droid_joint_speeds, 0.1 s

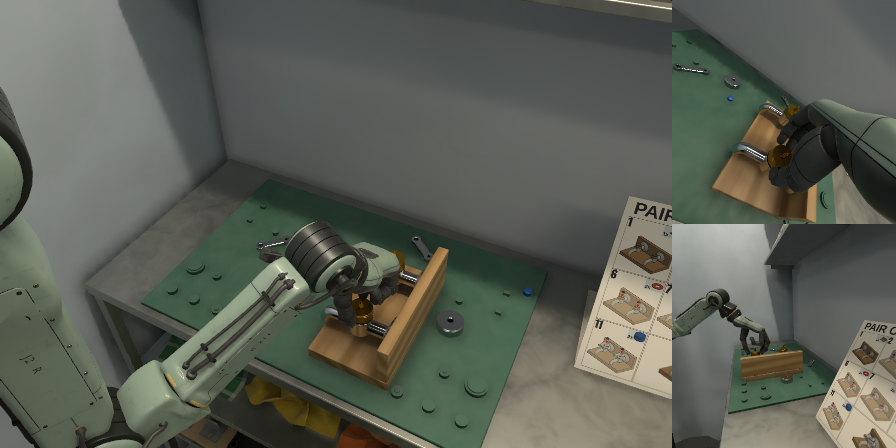R joints 19 -7 126 15 -85 -22, 492 -66 114, 1 0 -100, 99 12 1, 41, tips 19 26 149, 31 86 150, 8 86 150, -13 48 80. Torso joints 755. Base. Camera 7 -443 841, 56 49 -66, 64 -77 -3

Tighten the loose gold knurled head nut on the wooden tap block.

[0.36, 0.34, -0.36, 0.90, -0.61, -1.44, 0.65, 0.000, 0.000, 0.000, 0.000, 0.000, 0.000, 0.000, 0.000, 0.000, 0.000, 0.000, 0.000, 0.000, 0.000, 0.000, 0.00]
